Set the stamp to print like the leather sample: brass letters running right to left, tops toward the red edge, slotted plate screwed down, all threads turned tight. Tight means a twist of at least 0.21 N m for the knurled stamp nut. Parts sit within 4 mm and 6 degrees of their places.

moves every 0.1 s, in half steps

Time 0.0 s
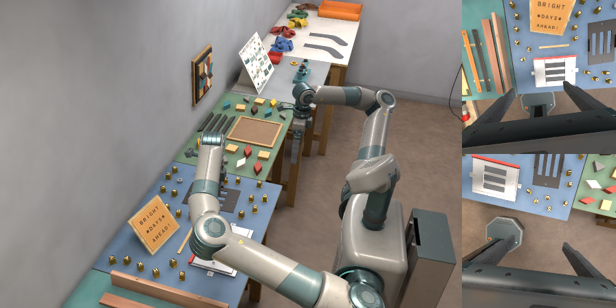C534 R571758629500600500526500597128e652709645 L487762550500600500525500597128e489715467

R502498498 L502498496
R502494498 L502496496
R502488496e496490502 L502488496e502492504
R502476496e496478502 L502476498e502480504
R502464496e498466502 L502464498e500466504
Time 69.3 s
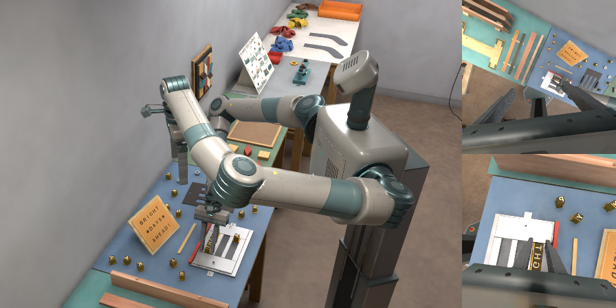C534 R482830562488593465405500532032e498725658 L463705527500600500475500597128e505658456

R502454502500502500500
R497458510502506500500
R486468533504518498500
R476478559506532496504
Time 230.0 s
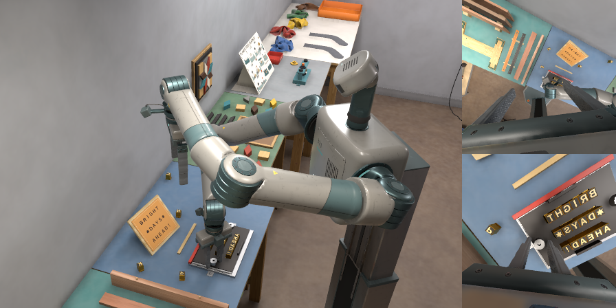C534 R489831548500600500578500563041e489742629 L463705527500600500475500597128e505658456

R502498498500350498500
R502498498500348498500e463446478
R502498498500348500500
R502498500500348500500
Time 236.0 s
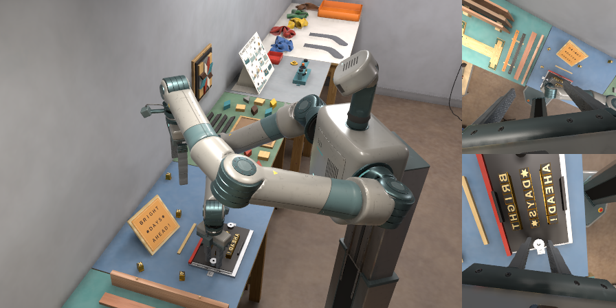C534 R489832548500600500585500448041e498754631 L463705527500600500475500597128e505658456

R502498500498350500500
R502496500498350500500
R502496500500348500500e458444491
R502496498500348500500
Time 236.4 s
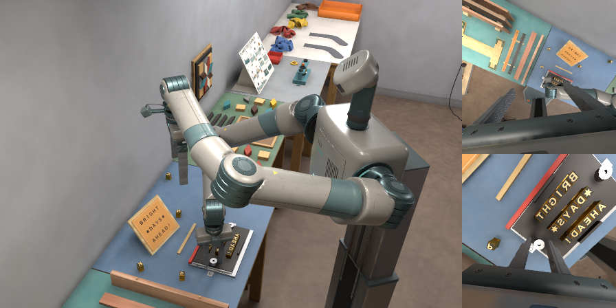C534 R489831548500600500594500534041e491745630 L463705527500600500475500597128e505658456

R502498498500350500500
R502498498500350500500
R504498498500350500500
R504498498500350500500
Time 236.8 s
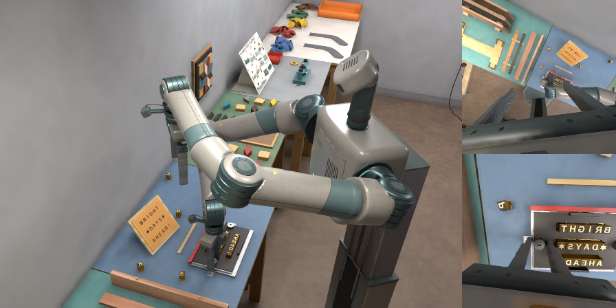C534 R489832548500600500533500594041e485736628 L463705527500600500475500597128e505658456

R502498500500350500500e464446474
R502498500500352500500
R502496498502374500500
R504496498502402500460
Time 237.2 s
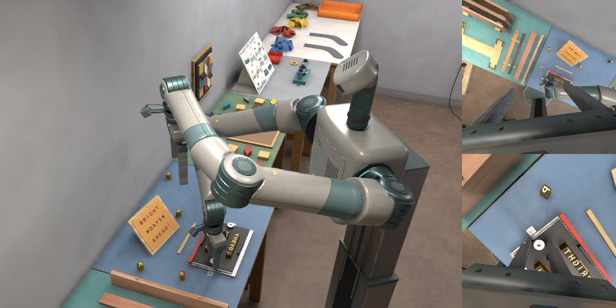C534 R489831548500600500453500588039e480728624 L463705527500600500475500597128e505658456

R502498498502442500500
R504498498500472500500
hold
R504498498500502500500
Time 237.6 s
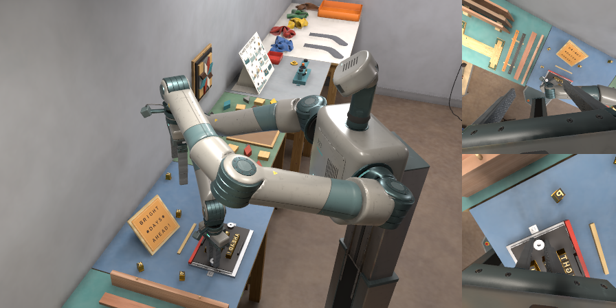C534 R489831548500600500438500578027e478725622 L463705527500600500475500597128e505658456

R504498498500528500500
R504498498500560500500
R504498498500598500500
R504498498500626500500
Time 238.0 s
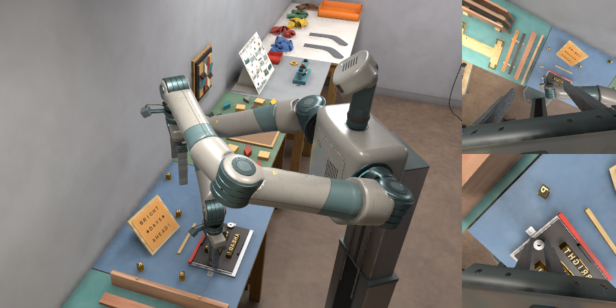C534 R489831548500600500471500596027e480728624 L463705527500600500475500597128e505658456

R504498498500644500500e529546520
R504498498500650500500
R504498498500652500500
R504498496500654500500
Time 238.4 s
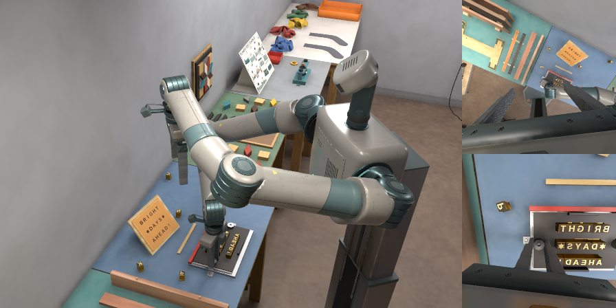C534 R489831548500600501554500584027e485736627 L463705527500600500475500597128e505658456

R504498496498654500500
R504498496498654500500e533548512
R502498496498652500500
R502498496498652500500
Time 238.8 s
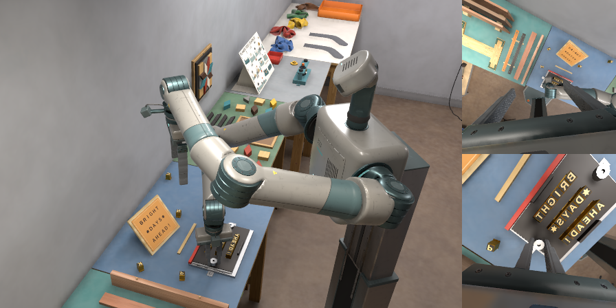C534 R489832548500600501599500510027e491745630 L463705527500600500475500597128e505658456

R502498496500652500500
R502498496500654500500
R502498496500654500500
R502498496500654502500
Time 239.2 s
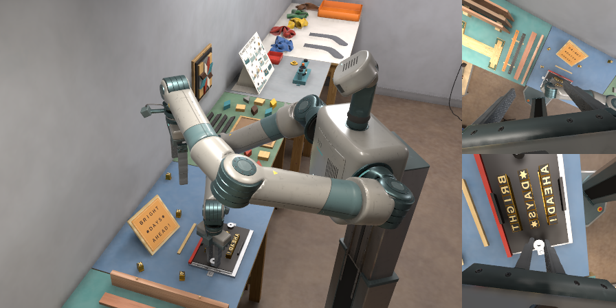C534 R490832548501600501570500429027e498754631 L463705527500600500475500597128e505658456

R500498496500652502500
R500498496500652502500
R500498496500652502500e549552489
R500498496500654502500
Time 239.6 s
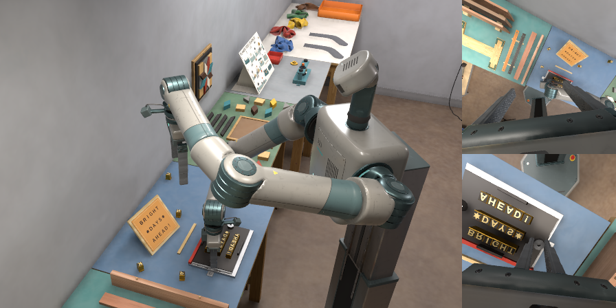C534 R490832548500600500489500401027e507763631 L463705527500600500475500597128e505658456

R500498496500654500500
R500498498500654500500
R500498498500654500500
R500498498500650500500
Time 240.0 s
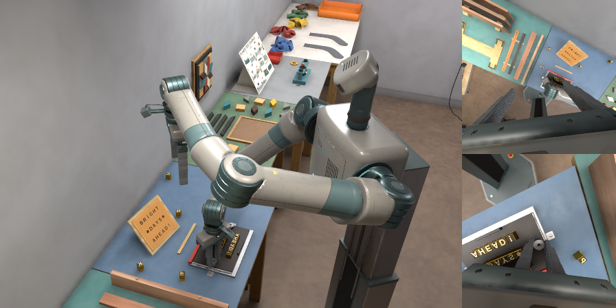C534 R490832548500600500415500447027e517773627 L463705527500600500475500597128e505658456

R500498498500628500500
R500498498500600500500
R502498498500562500500
hold
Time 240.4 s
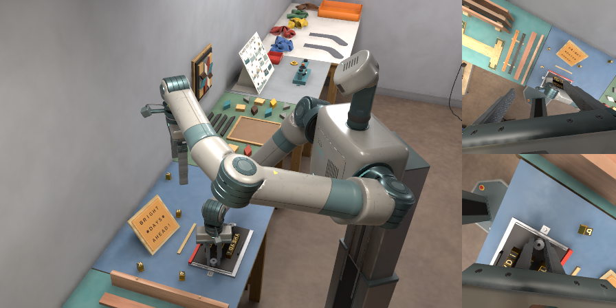C534 R489832548500600500400500498027e525780623 L463705527500600500475500597128e505658456

hold
hold
hold
R502498498500500500514
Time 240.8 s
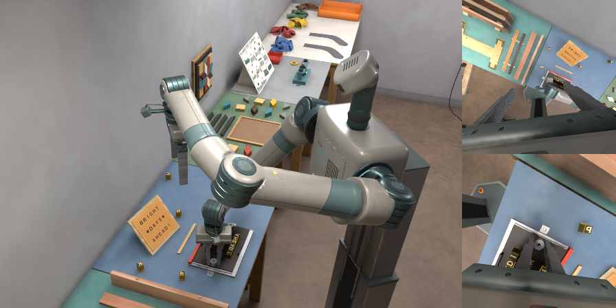C534 R489832548500600500400500500028e526780623 L463705527500600500475500597128e505658456

hold
hold
hold
R502498500500486500500
R502498500500458500500
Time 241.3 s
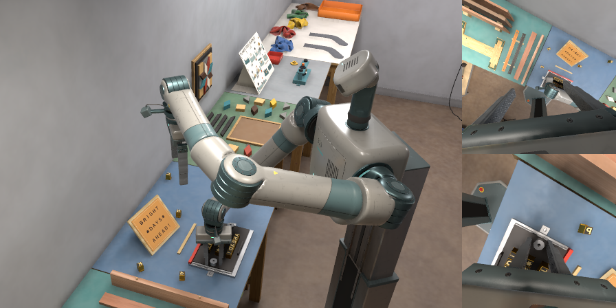C534 R490832548501600500400501496041e526780623 L463705527500600500475500597128e505658456

R502498500500420500500
R500498498500386502500e438450528
R502498500500364502500
R502498498500354500500
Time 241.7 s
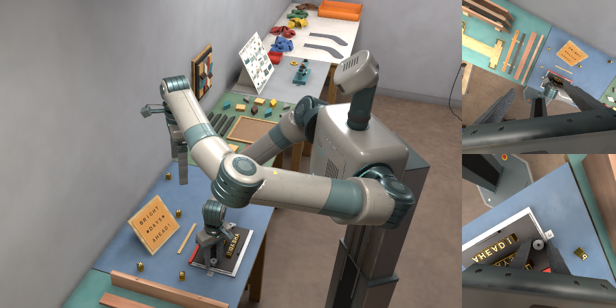C534 R489832548500600500424500436041e517773627 L463705527500600500475500597128e505658456

R504498500500352500500
R502498500500350500500
R504498500500350500500
R502498498500350498500
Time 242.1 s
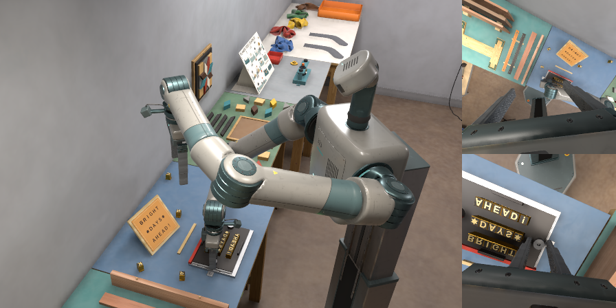C534 R489832548500600500502500400041e507764630 L463705527500600500475500597128e505658456

R504498498500350498500
R502498498500350498500
R502496498498348500500
R502496498498348500500
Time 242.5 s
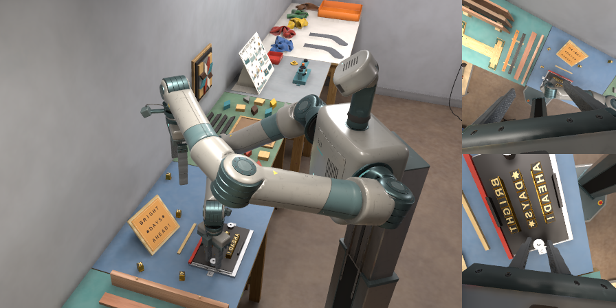C534 R489832548500600500579500439041e499755631 L463705527500600500475500597128e505658456

R502496500500350500500e454444497
R502498500500350500500
R502498500500350500500
R502498498500350498500
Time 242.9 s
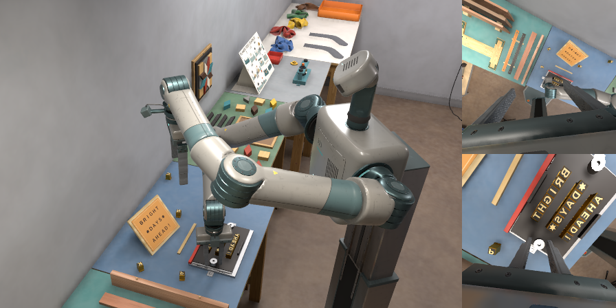C534 R489832548500600500599500512041e492746630 L463705527500600500475500597128e505658456

R504498498500350498500
R502498498500348500500
R502498500500348500500e463446482
R502496500500350500500
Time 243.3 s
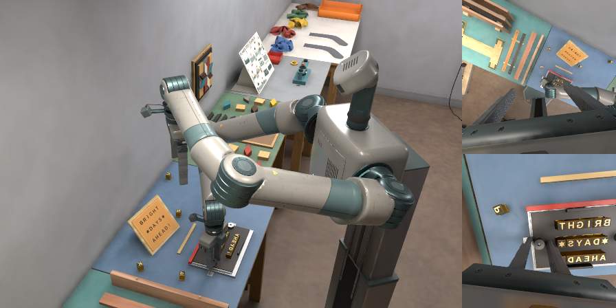C534 R489832548500600500543500590041e486737628 L463705527500600500475500597128e505658456

R502496498500350500500
R502498498500350500500
R504498498500362500500
R502498500500388500500
